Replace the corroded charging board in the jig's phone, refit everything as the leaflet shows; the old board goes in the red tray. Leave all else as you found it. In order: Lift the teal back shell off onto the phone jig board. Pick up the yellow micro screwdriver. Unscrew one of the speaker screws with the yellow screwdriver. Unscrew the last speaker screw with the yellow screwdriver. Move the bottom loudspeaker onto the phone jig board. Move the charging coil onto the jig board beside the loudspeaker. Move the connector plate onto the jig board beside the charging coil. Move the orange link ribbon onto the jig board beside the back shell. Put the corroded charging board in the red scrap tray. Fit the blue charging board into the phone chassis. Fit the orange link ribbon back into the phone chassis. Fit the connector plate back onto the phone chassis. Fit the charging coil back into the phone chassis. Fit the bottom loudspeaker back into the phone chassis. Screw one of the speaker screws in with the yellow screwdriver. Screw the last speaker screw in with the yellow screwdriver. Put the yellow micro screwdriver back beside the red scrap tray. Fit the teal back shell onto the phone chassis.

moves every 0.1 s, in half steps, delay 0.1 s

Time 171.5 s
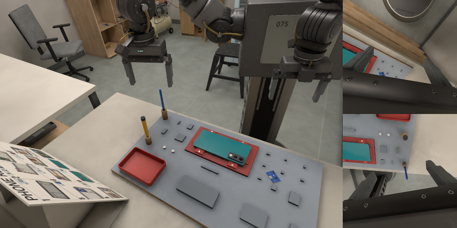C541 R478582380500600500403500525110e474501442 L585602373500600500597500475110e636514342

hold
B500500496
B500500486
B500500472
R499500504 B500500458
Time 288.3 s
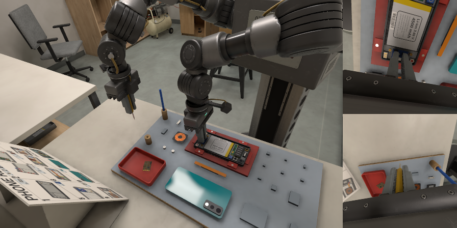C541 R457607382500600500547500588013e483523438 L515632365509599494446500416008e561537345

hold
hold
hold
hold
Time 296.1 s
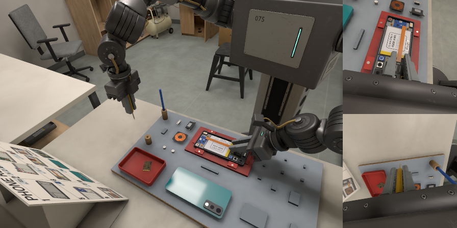C541 R457607381500600500547500588013e483523438 L538630354436564542554500584016e630557293

L478478516501500498500
L467490522501500498484e455482508
L462502525
L465508522
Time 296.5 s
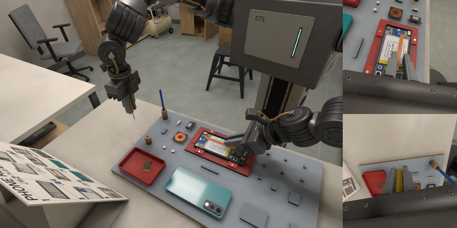C541 R457607381500600500547500588013e483523438 L533626357436565542554499584006e625554294

L473510516
L483510511
L494512506
L497512501
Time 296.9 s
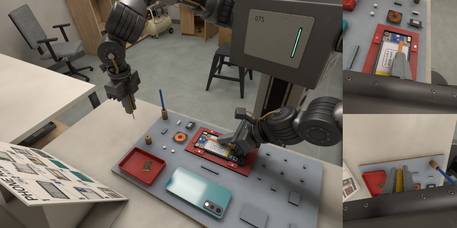C541 R457607381500600500547500588013e483523438 L528628360436565542554499584000e618555296

L500514500
L500514500
L503514499
hold
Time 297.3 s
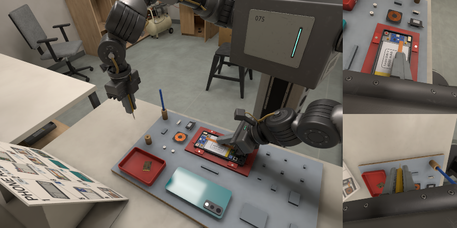C541 R457607382500600500547500588013e483523438 L528629360436564542554500584000e617557296

hold
hold
L500492500
L496474505
L475466523500500500500
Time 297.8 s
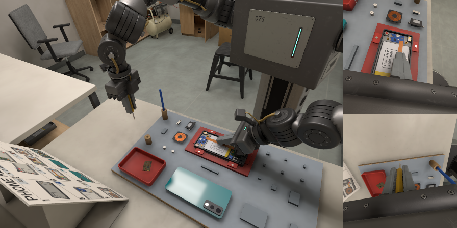C541 R457607382500600500547500588013e483523438 L528629360436564542554499584000e617557296

L455474546501500503532e443480518
L433486564502500505500e414494529
L422494572502500505500
L419498575504500506500
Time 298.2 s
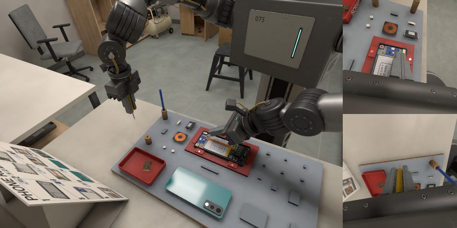C541 R457607382500600500547500588013e483523438 L521624367435563542554499584006e608553299

L418498577504500508500
L426500572
L433500566502498505500e425512546
L443504554502500505500e439512540
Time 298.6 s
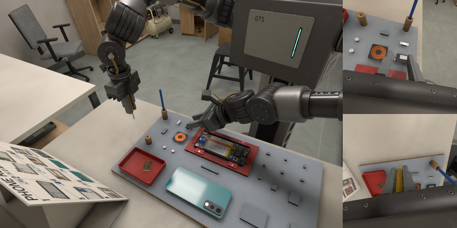C541 R457607381500600500547500588013e483523438 L505624381433560544554500584032e590557307

L454510541
L469514527501500503500
L481516519
L492512510
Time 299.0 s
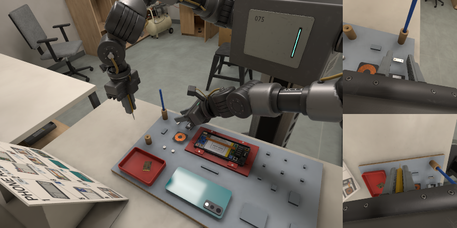C541 R456607382500600500547500588013e483523438 L496626390432558545554500584032e580559314

hold
hold
hold
hold
L500510500
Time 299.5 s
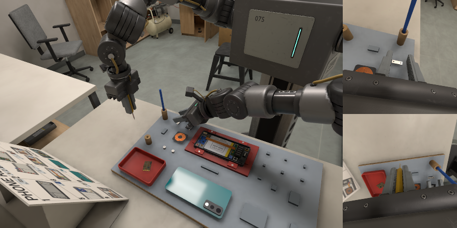C541 R457607381500600500547500588013e483523438 L495627391431557545554500584032e579561315

L498522499
L498526499
L500520500
L500510500499498502500
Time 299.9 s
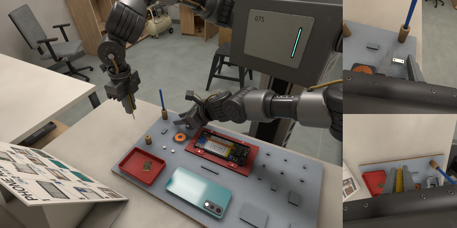C541 R456607381500600500547500588013e483523438 L495631391431558545554500584032e578564315

hold
hold
hold
L501500498500500500486
hold
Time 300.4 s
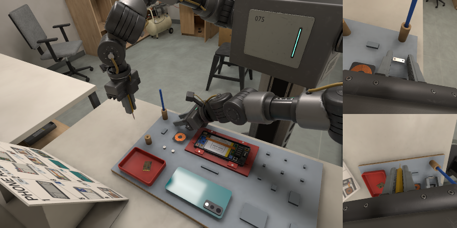C541 R456607381500600500547500588013e483523438 L495632391431557544554500584032e578565315

hold
hold
L499498502
L499490502
L503478499500500500490
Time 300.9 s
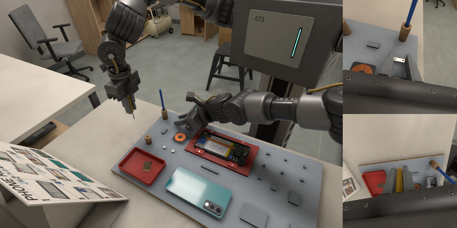C541 R456607381500600500547500588013e483523438 L495632391431557544554500584025e578565315

L515468488
L530466474
L549476458e554472461
L564488444
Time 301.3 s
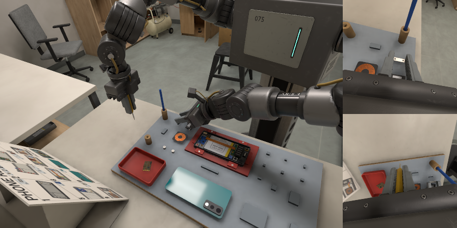C541 R456607382500600500547500588013e483523438 L497627389431557544553500585025e581561313

L573496436
L575498435
L575500435
L573498436501502498500e595492459
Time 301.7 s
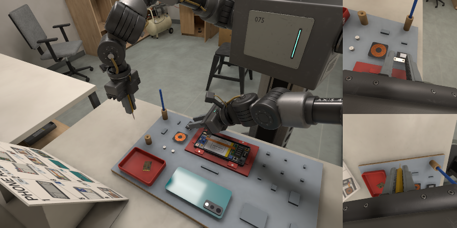C541 R456607381500600500547500588013e483524438 L510625378430557544553500585025e596559304

L573498436e597490464
L573498436e600492469
L570500440e598498475
L564500444e591496481
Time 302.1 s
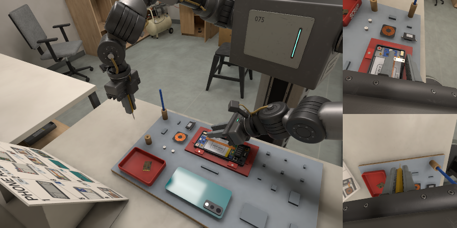C541 R456607382500600500547500588013e483523438 L524625365431557544554500584025e615558296

L552504453
L543508462
L533512473
L524512481
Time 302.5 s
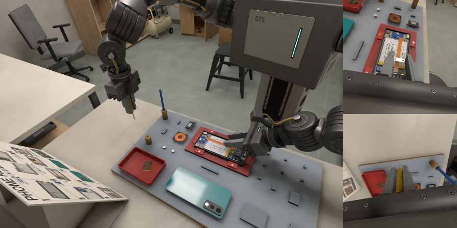C541 R457607381500600500547500588013e483523438 L535626356431557544554500584025e630559293

L512508489
hold
hold
hold
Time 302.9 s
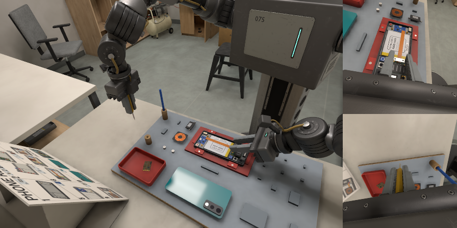C541 R457607381500600500547500588013e483523438 L538627353431557544554500584025e635560293

L501506498
L501512498
L501514498
L500512500
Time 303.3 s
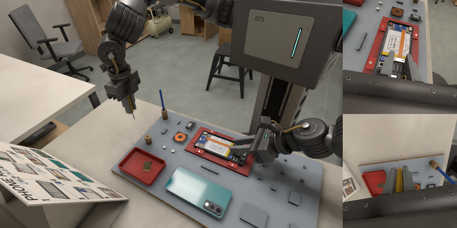C541 R457607381500600500547500588013e483523438 L538628353431558544554500584025e635561293

L500510500
L500510500
hold
hold
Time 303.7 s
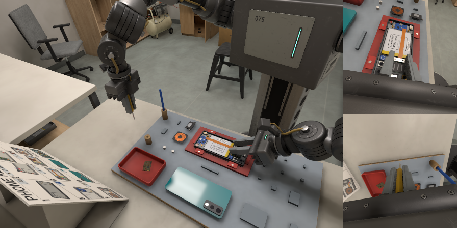C541 R457607382500600500547500588013e483523438 L538630353431557545554500584025e635562293

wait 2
L501506498
L501502498498500499510
L501502498498500499506
hold
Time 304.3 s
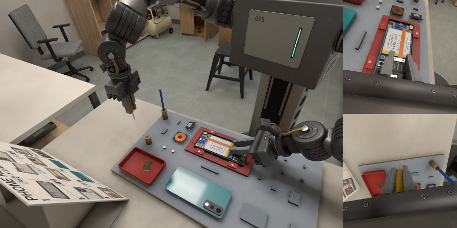C541 R457607382500600500547500588013e483523438 L538630353431557544554500584027e635562293

L500500500
L499496502
L497480501
L490464503
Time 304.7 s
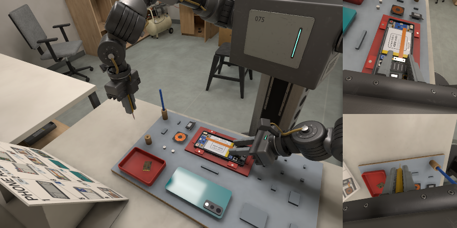C541 R457607381500600500547500588013e483523438 L538630353431557544554500584031e635562293

L466464513501500503500e465472505
L435478528503500503519e430484507
L410492539503500503500
L400500544502500505500
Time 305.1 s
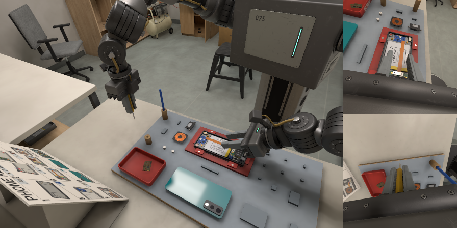C541 R457607381500600500547500588013e483523438 L530624356430556545554500584036e629558294

L398500545502500505500
L401498546504500506500
L407496542504500506500e411514530
L415500538502498505500e419516533
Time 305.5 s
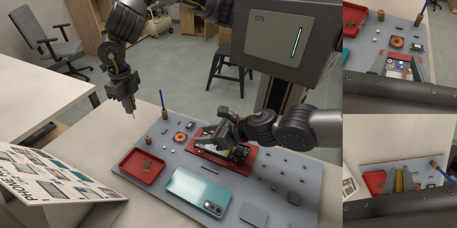C541 R457607381500600500547500588013e483523438 L511624365429553546555500584050e609561298

L427504532501498504500e435514528
L445510525501500504500e449518525
L461514516501500503500e462516518
L475518510e475516512
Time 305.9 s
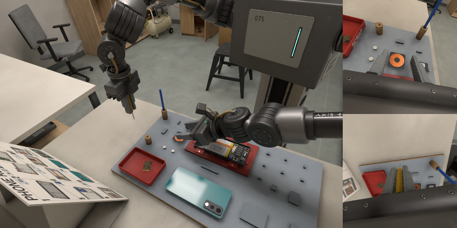C541 R456607382500600500547500588013e483523438 L497625370427550547555500584050e596564304

L487510506
hold
hold
hold
hold
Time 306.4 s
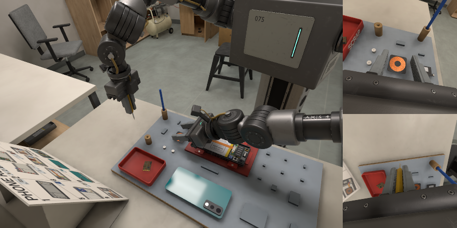C541 R456607381500600500547500588013e483523438 L495627372427550547554500584050e592566306

hold
L500512500
L500522500
L502526501
L500518500
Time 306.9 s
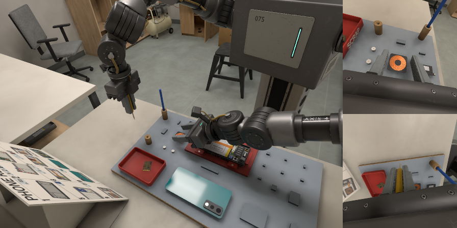C541 R457607382500600500547500588013e483523438 L495629372427550547554500584050e592567306

L500512500
L500504500
hold
L500498500500502500480
